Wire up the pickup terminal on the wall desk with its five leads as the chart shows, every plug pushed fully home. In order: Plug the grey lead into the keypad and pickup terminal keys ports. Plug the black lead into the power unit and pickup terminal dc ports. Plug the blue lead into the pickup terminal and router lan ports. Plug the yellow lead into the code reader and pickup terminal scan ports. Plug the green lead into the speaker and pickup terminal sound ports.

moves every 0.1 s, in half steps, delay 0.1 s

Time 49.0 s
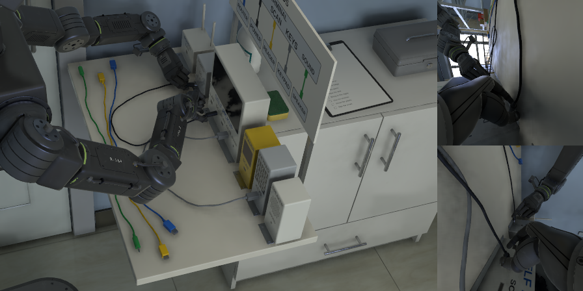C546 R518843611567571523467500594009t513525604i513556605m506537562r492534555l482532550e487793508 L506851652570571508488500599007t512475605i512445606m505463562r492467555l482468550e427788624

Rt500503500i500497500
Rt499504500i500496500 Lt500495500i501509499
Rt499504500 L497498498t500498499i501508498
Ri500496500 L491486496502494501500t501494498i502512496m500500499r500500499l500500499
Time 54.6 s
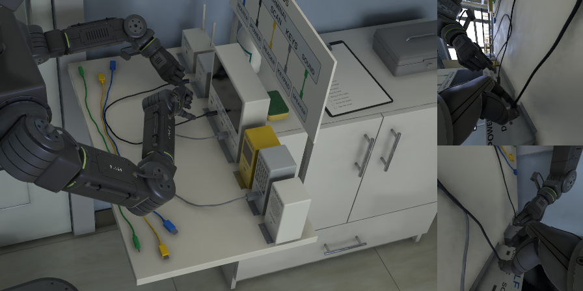C546 R510837608567571523467500594017t512519604i513560605m505536562r492534555l482533550e487796502 L503842645566571524466500594002t513471604i513450606m505463556r492465550l482466544e402802622

L523498506501496503500
L520496506
L517498504
L515496503
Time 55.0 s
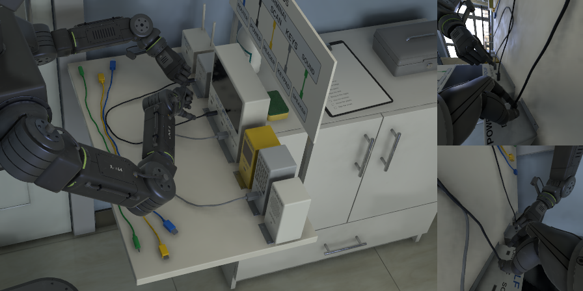C546 R510837608567571523467500594017t512519604i513560605m505536562r492534555l482533550e487796502 L506842646565572525464500593002t513471604i513450606m505463556r492465550l482466544e407801622

L513498502
L511496502
L507498500
hold
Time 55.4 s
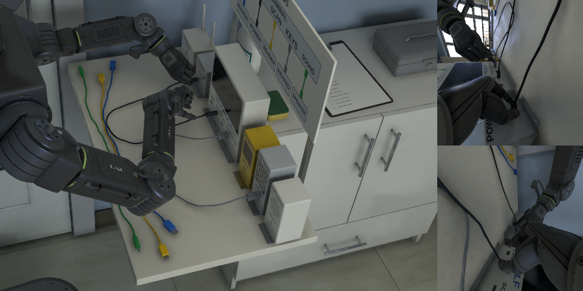C546 R510837608567571523467500594017t512519604i513560605m505536562r492534555l482533550e487796502 L508842647564572525464500593002t514471604i513450606m505463556r492465550l482466544e410800622

L501498498t501491498i501507498l500500501
Lt501490497i501509497m500500499r500500499l500499500
Lt501489497i501510497r500499499l500499499
Lt500488496i501511496m500500498r500499498
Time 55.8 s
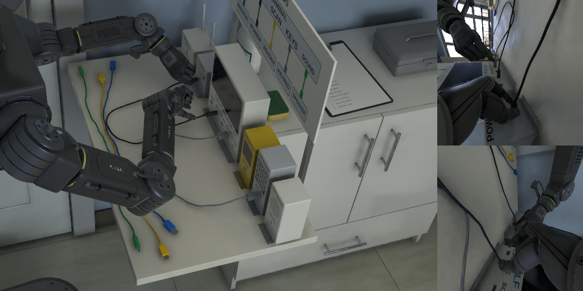C546 R510837608567571523467500594017t512519604i513560605m505536562r492534555l482533550e487796502 L509842647564572525464500593001t514471604i513450606m505463555r492465549l482466545e410800622

L503498499t501482493i503518493
L506498502t502474488i505526488
L508498503t502474487i505527487
L511498505m500499499l500500499
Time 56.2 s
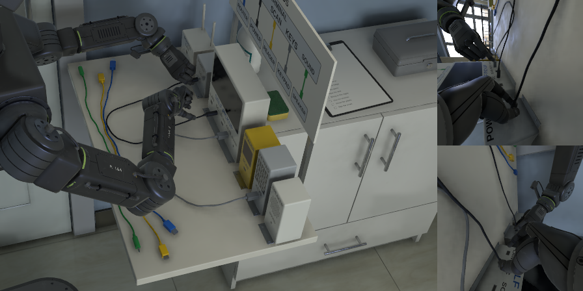C546 R509837608567571523467500594017t512519604i513560605m505536562r492534555l482533550e487796502 L509842647564572525464500593000t515470604i513450606m505463554r492464548l482465544e411800622

hold
Lt501476488i505528486r500499499
L506498502
hold
